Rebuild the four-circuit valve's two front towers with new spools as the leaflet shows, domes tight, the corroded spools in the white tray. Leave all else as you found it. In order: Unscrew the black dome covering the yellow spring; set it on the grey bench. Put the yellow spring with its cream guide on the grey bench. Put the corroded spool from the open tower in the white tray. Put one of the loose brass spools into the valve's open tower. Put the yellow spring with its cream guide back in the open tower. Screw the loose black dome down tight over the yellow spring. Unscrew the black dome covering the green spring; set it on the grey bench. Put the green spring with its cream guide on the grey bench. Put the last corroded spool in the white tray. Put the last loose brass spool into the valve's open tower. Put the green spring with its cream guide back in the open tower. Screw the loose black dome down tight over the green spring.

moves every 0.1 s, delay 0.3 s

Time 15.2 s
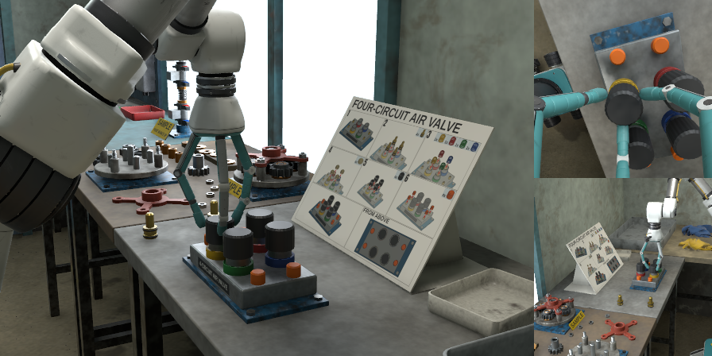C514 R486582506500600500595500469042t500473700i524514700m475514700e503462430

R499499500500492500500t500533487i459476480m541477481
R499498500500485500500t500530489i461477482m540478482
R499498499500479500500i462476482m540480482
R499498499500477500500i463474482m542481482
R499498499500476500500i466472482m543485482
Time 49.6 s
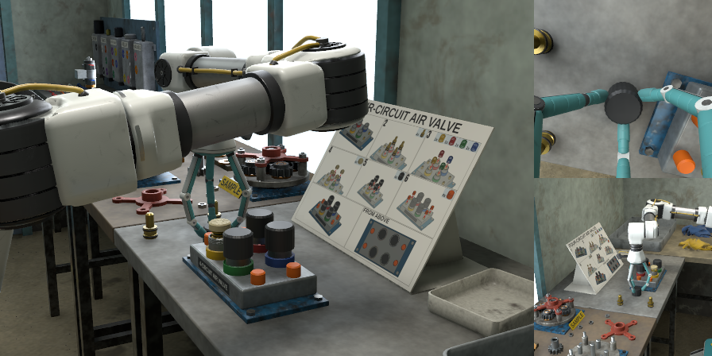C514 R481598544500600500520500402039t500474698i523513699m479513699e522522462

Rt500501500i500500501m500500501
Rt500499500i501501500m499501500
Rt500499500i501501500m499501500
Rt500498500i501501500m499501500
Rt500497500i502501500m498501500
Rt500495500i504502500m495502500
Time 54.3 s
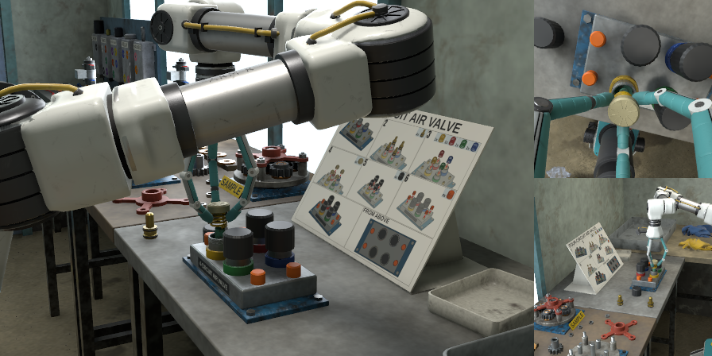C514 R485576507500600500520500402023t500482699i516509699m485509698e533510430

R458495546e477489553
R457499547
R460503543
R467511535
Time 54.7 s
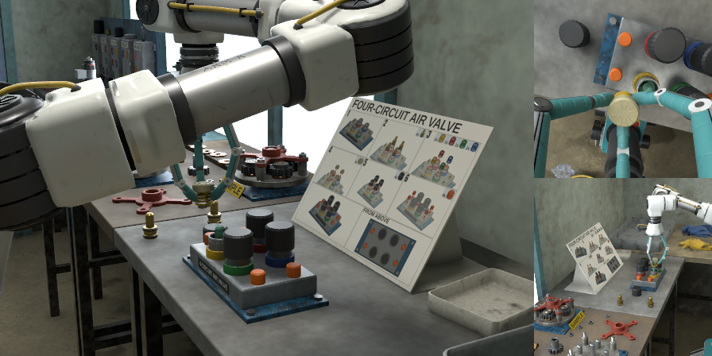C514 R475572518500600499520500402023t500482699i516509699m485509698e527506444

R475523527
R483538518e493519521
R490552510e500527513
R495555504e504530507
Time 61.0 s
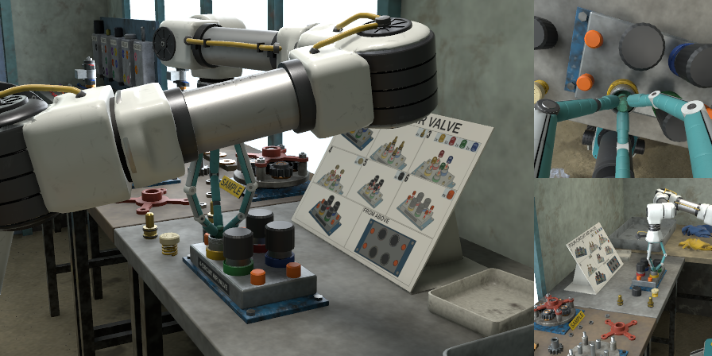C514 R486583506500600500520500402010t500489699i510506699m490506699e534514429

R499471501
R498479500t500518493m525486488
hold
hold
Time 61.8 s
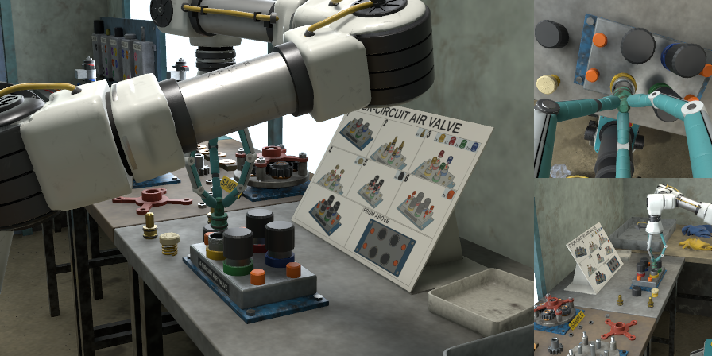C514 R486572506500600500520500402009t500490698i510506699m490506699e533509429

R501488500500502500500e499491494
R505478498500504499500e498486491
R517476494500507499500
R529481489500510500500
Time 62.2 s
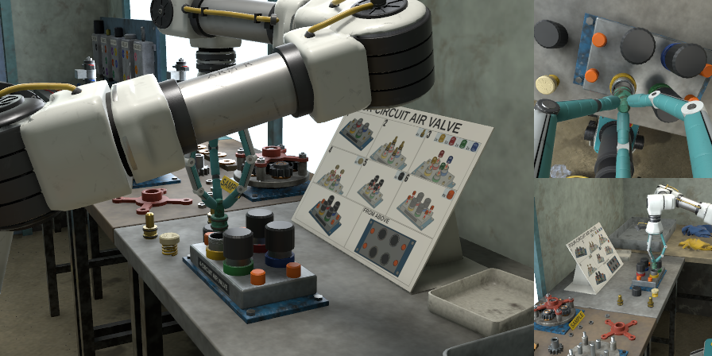C514 R486572506500600500519500402009t500490698i510506699m490506699e533508429

R545488484500514500500
R556494479500516500500
R563497476500517500500e506510455
R565498476500518500500e504509456
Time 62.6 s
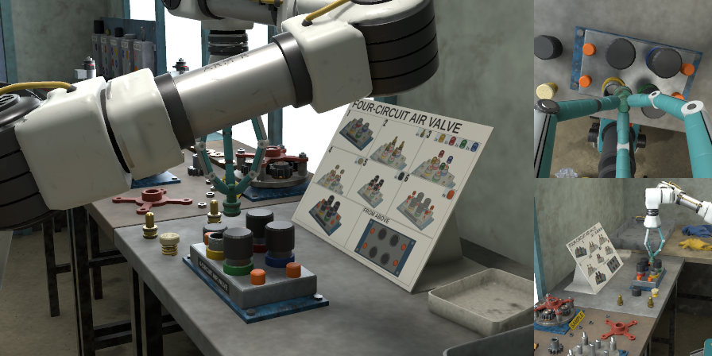C514 R495566503500600500509500400009t500490698i510506699m490506699e533506421

R566498476500518499500i473486487m526486487e502508460
R566499476500518499500e501509464
R566499476500518499500
R566499476500518499500
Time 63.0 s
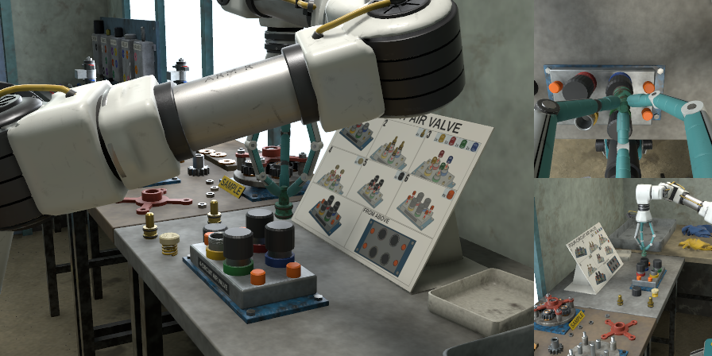C514 R517565495499600500488500401009t500490698i510506699m490506699e535509407

R566498476499518499500
R566498476499518499500
R565498476500518499500e499505485
R566499476500519499500e499503489
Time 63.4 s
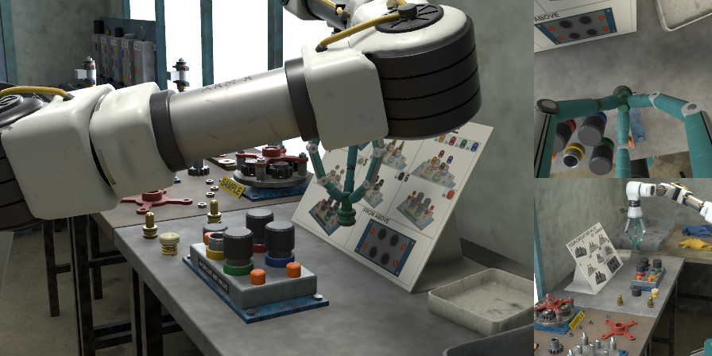C514 R540565487500600500468500405009t500490698i510507699m490506699e535512397

R566498476500519499500
R566498476500518499500
R564500477500518499500
R561501478500517499500
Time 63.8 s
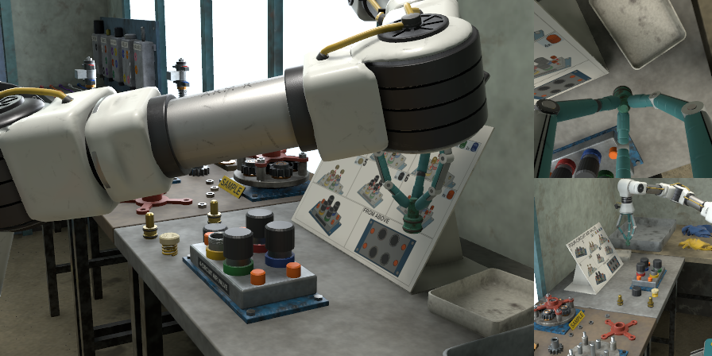C514 R563565479499600500448500415009t500490698i510507699m490506699e535513394

R550507481499515499500
R538514486499512499500
R522525492499511499500t500517494i473485487m526487487e502511503
R509534497500511499500e502515497
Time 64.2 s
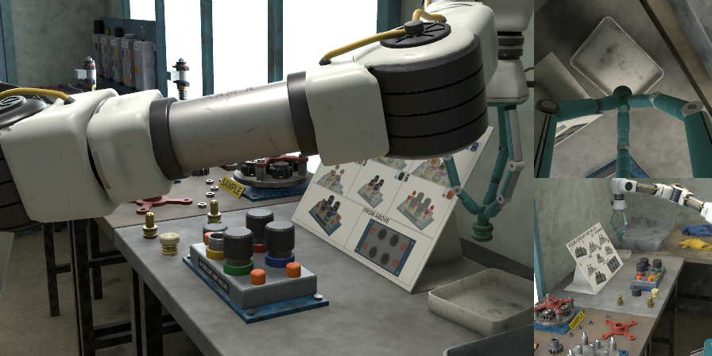C514 R584566471499600501432500427009t500490698i510507699m490506699e535515395

R502538499500510499500e502517495
R499536500500508499500e501516494
R499524500
R498511500
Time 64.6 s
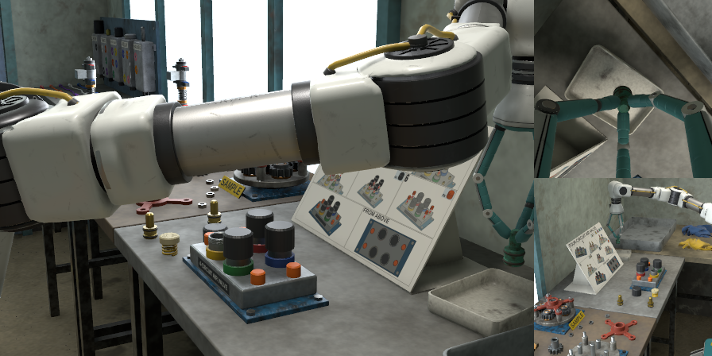C514 R590577469500600500423500436009t500490698i510507699m491506698e536519395

hold
hold
hold
hold
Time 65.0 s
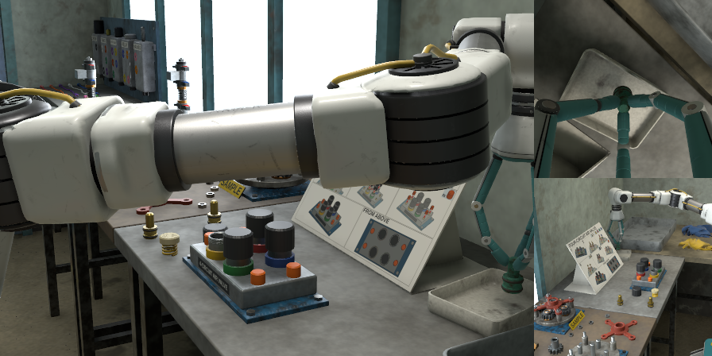C514 R590583469500600500420500439009t500490698i510507699m491506698e536522394

R498498501
hold
hold
R498497501
hold
Rt500517494i474484487m526488488
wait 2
R500506500
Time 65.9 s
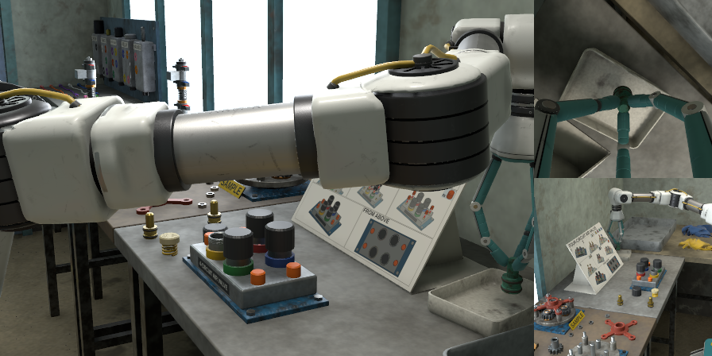C514 R590583469500600500421500439009t500490698i510507699m491506698e536522394

R502514500
R502520499
R501520499
R499516500
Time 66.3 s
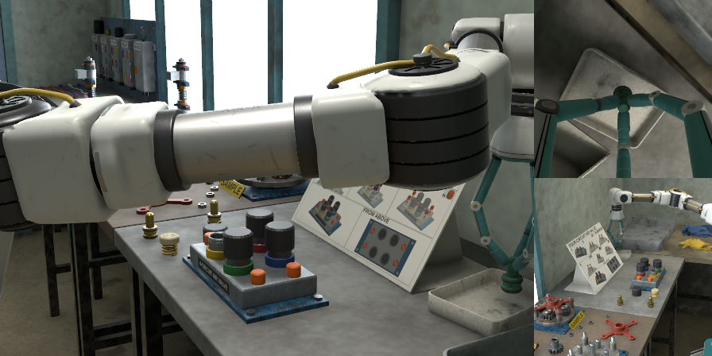C514 R590584469500600500421500439009t500490698i511506699m491506699e536522394

R498512500
R498507500i473486487m526487487
hold
hold
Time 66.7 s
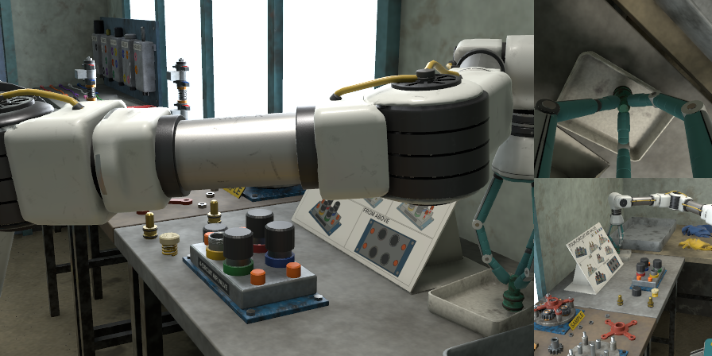C514 R591591469500600500421500439009t500490698i511506699m491506699e537526394

hold
Rt500509497i486492494m514493494
Rt500501500i500499500m500500501
Rt500499500i501500500m499500500
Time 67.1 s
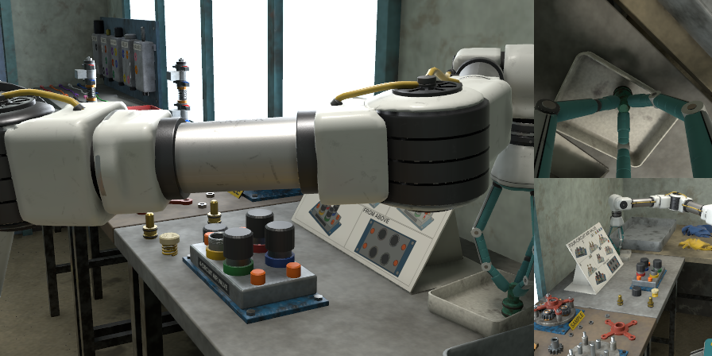C514 R591593469500600500421500439010t500490698i510506699m491506698e537526394

Rt500498500i501501500m499501500
Rt500498499i501501499m499501499
Rt500498500i502501500m498501500
Rt500494500i505503500m495503500
Rt500494501m494503500
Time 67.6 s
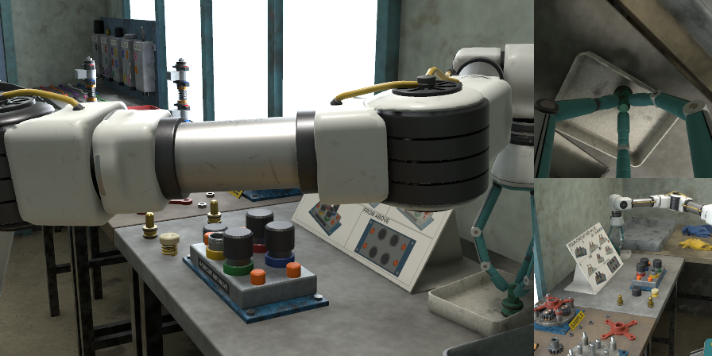C514 R591593469500600500421500439014t500487699i512507700m489507699e537526394

Ri504502500m495502501
Rt500498501
R498490501
R498475501
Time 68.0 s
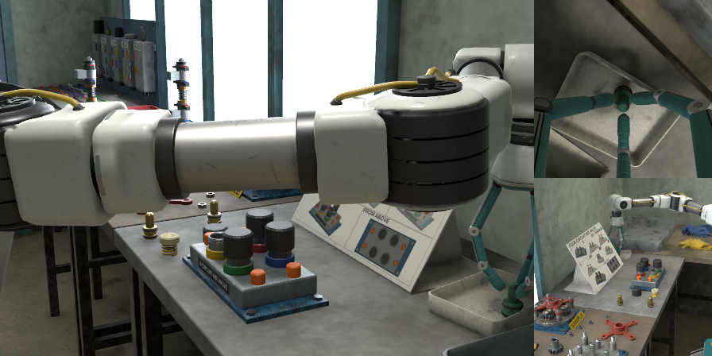C514 R591593469500600500421500439026t500481699i517510699m484510699e537526394

R496459502e499483505
R492449503e498478506
R485451507e498479506
R475462512e498483504
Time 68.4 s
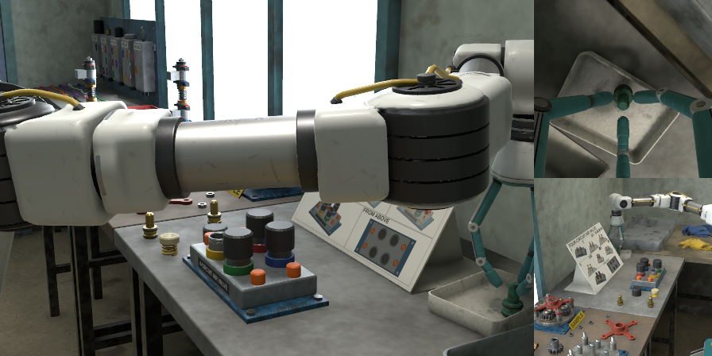C514 R590589469500600500421500439029t500479700i518511699m482511700e537524394

R463476517
R452488523
R443494527500499500500
R437497531500497500500
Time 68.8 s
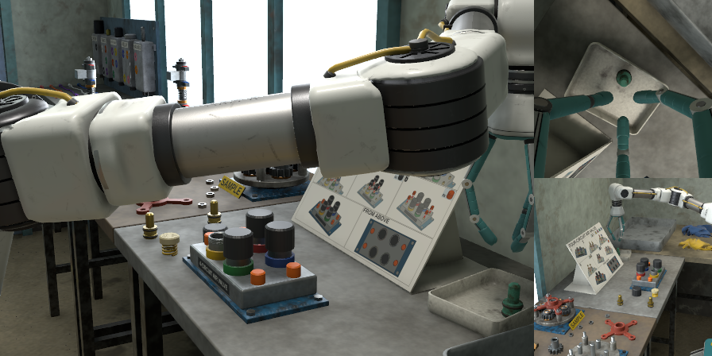C514 R585574472500600500421500439029t500479700i518511699m482511700e536517395

R435498532500494500500e501498510
R435499533500490501500e501496514
R435499534500487501500e501495518
R436499535500485501500e501495522
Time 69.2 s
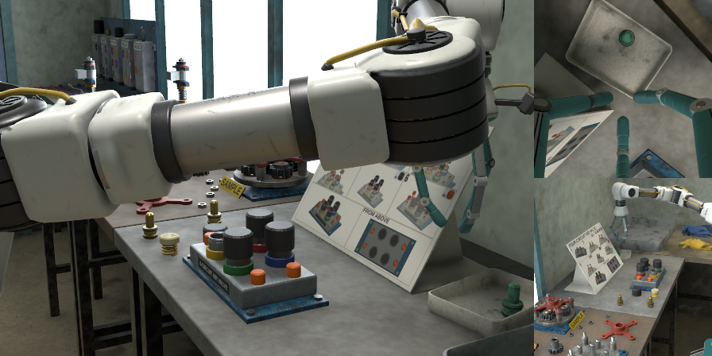C514 R567572481501600500422501438029t500479700i518511699m482511700e536516396

R437500537500484501500e501496528
R438499538500484501500e501497532
R438499538500484501500e500498536
R438499539500484500500e498496539
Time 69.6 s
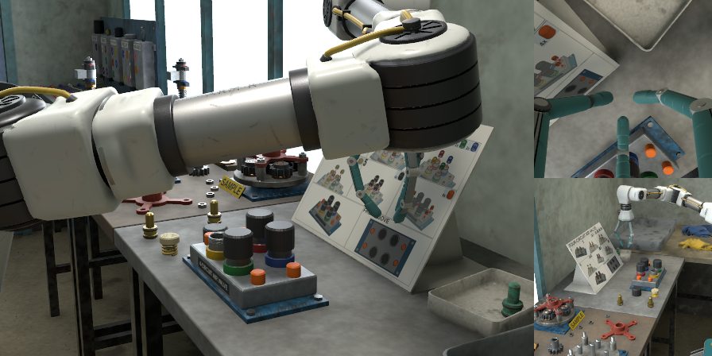C514 R545572492501600500432500427029t500479700i518511699m482511700e536513404

R438499539500485500500e496495542
R438499540500485500500e494496545
R439500540500484501500e492497547
R440499540500484501500e489496549
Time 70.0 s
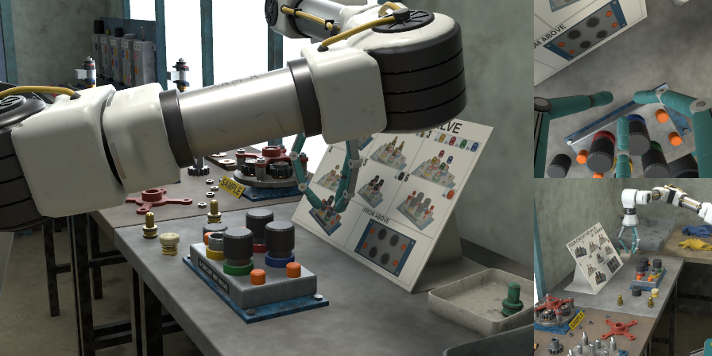C514 R525572505501600500447500415029t500479700i518511699m482511700e535511418

R439499539500484501500
R439499539501484500500
R439499539501485500500
R439499539501485500500e477498552
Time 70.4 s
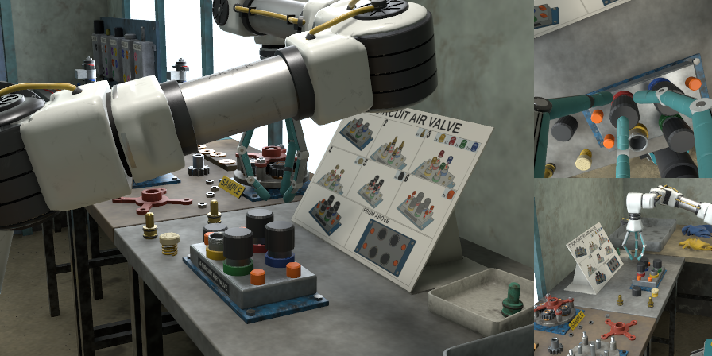C514 R505572519500600499463500407029t500479700i518511699m482511700e531509435

R439499540500485500500e473497552
R439499540500484500500e469498553
R439499540500484500500e467501551
R439500539501484500500e465501548
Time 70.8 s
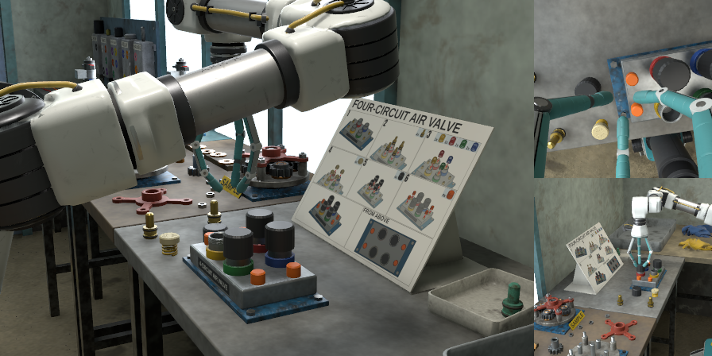C514 R485572532500600500480500402029t500479700i518511699m482511700e524508453

R443501536501485500500e464503545
R449504532501487500500e466504539
R458513526500488500500e472508531
R469526520500489501500
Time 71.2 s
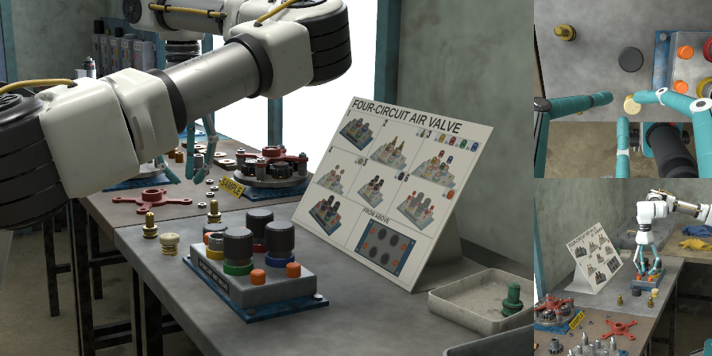C514 R465572546501600500499500400029t500479700i518511699m482511700e511508471

R480535513500490501500
R489538507501492500500
R495531503501495500500
R497519500501497500500
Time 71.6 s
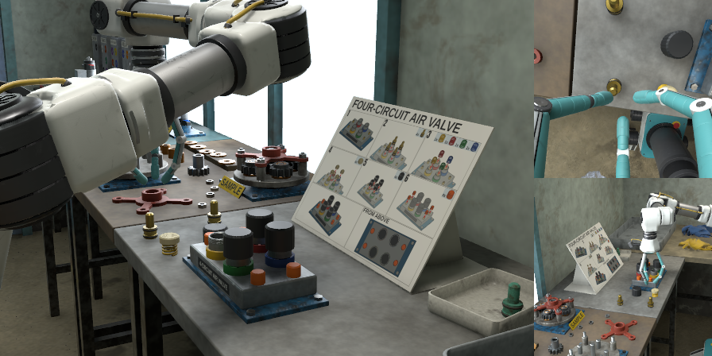C514 R451578554500600499513499401029t500479700i518511699m482511700e503512480

hold
hold
hold
hold
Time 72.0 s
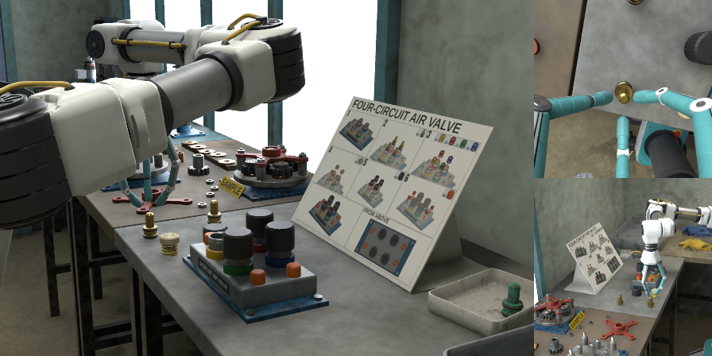C514 R449588556500600500519500402029t500479700i518511699m482511700e503517481

hold
hold
R500499499
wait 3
R500507499
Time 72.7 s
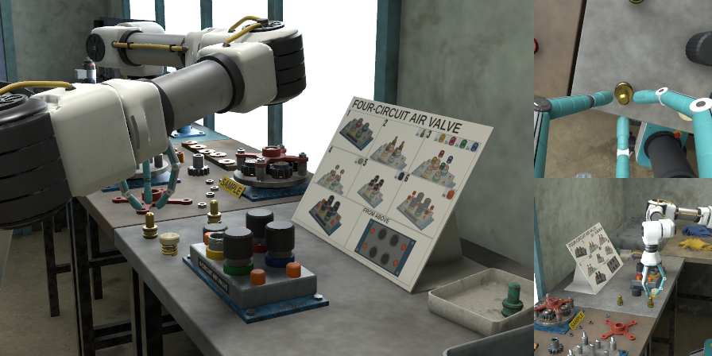C514 R450588556500600500519500402029t500479700i518511699m482511700e504517481

R500514499
R500517499
R500514500e501505500
hold
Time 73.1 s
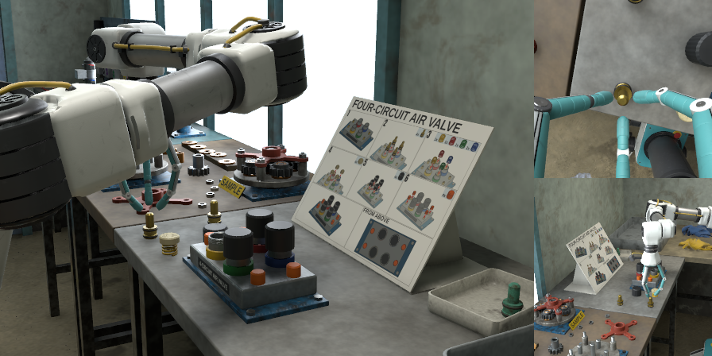C514 R450590555500600500519500402029t500479700i518511699m482511700e504518481

R499503500
hold
hold
hold
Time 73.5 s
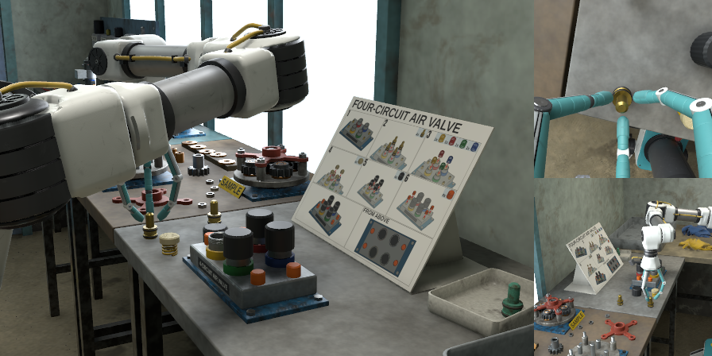C514 R450594555500600500519500402029t500479700i518511699m482511700e504519481

Rt500503500i498499500m503498500
Rt500505500i493496500m505497500
Rt500505500i496497500m505497500
Rt500505500i496497500m505497500
Rt500501500i499499500m502499500
Rt500506498i492496497m507496497
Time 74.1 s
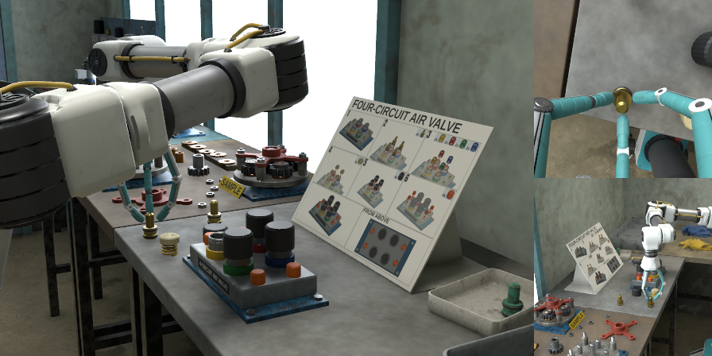C514 R450594555500600500519500402021t500483700i514508700m485509700e504519481

Rt500510496i486492495m514492494
Rt500508498i491495497m510494496
R499497500t500508497i490494496m511493495
R499485500t500510496i488493495m513492494
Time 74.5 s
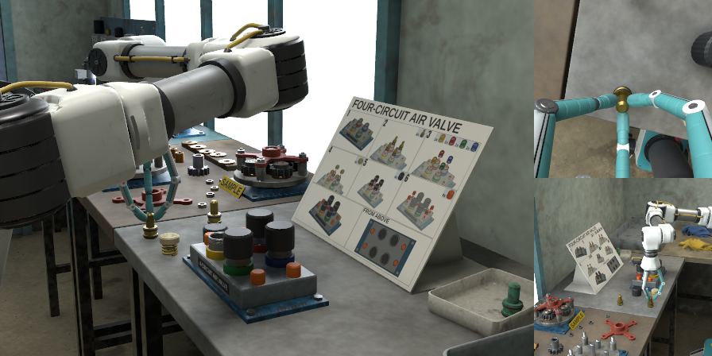C514 R450594555500600500519500402011t500487699i510506698m489506699e504519481

R499470500t500511496i486492494m515491494
R499453499
R499442498t500512496i484491493m516490493
R502441495t500514495i482490492m518488492e497471494
